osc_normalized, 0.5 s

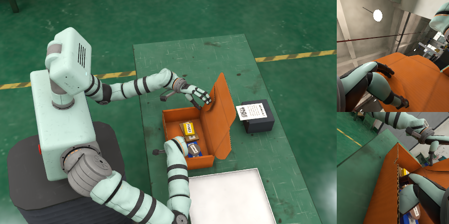R 410 -41 814, 1 1 -100, 53 85 1, 61, tips 13 1 104, 18 75 105, 3 76 105. L 547 54 954, 46 -74 -50, -26 42 -87, 66, tips 13 0 105, 18 -79 106, 4 -78 105. Base. Camera 111 -832 2140, 19 59 -78, 95 -32 0

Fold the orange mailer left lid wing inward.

[-0.001, 0.002, 0.005, 0.000, 0.000, 0.000, -0.64, 0.001, -0.024, 0.002, -0.005, 0.021, 0.000, 0.001, 0.019, -0.004, -0.350, 0.167, 0.010, 0.000, 0.000, 0.000, -0.10, -0.001, -0.051, 0.001, 0.000, 0.067, 0.005, 0.002, 0.081, -0.001, 0.000, 0.000, 0.000]
